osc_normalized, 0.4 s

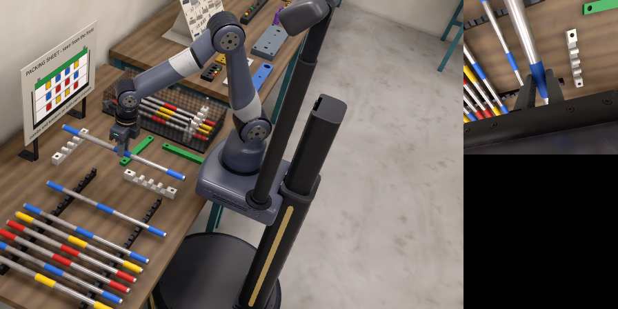R 398 249 1012, 0 1 -100, 1 -100 -1, 19. Base. Camera -166 1386 2137, 14 -76 -64, -91 -35 21

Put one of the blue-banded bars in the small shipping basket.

[0.061, -0.573, 0.101, 0.000, 0.000, 0.000, 1.00, 0.000, 0.000, 0.000]
